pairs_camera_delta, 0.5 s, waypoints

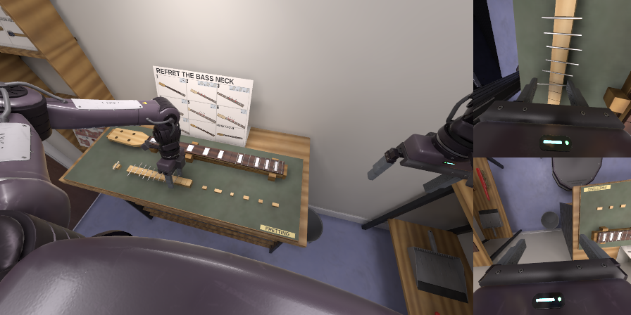R 379 53 417, 0 58 82, -96 -22 16, 110. L -240 85 710, -7 78 62, 24 -59 77, 59. Base. Head 16 54. Camera 676, 0 -58 -82

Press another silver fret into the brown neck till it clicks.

R: position x=+0 y=+1 z=-1 rotation rx=+0.1 ry=-0.1 rz=+0.1 | L: position x=-1 y=+1 z=-7 rotation rx=-0.3 ry=-0.2 rz=+0.1 grip=-10 | base forward=+0 left=+0 turn_left=+0.0
